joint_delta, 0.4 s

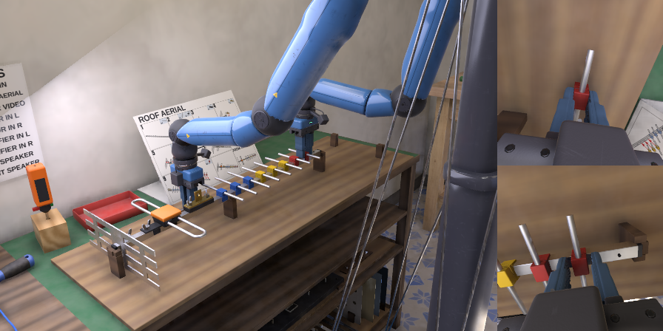R joints -10 6 93 0 -99 11, 468 -143 106, 0 1 -100, -1 -100 -1, 31. L joints 6 25 54 0 -79 82, 572 266 43, 0 0 -100, 100 -3 0, 19. Torso joints 829. Base. Camera -415 1012 666, 65 -66 -38, -72 -69 -4

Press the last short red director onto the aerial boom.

R501502555500444499500 L500484583500433500481 B500500500
